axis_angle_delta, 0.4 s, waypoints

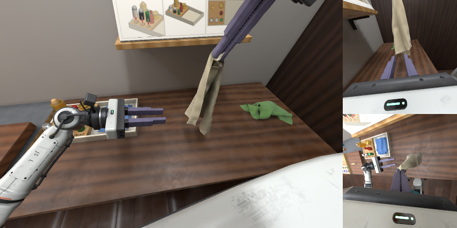R 376 -218 1187, 17 38 -91, -40 -82 -41, 2. L 421 -81 974, -8 -97 -22, -100 9 0, 31. Base. Head -19 49. Camera 144 -25 1302, 62 -21 -75, -32 -95 0

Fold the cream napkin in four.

right position: 0.0 0.6 0.0; rotation: 0.20 0.39 -0.90 15.4; gripper: 0.0
left position: 0.3 0.1 0.0; rotation: 0.18 -0.91 0.36 0.1
base: 0.0 0.0 0.0
head: 0.1 0.0
